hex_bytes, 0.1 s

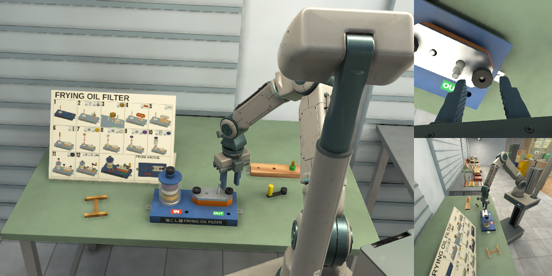R 116 954 1218, 1 100 -1, 87 0 49, 40. Base. Camera 1060, 2 54 84, 100 -4 0

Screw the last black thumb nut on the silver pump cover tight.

8007FB82B800800800A33800800800
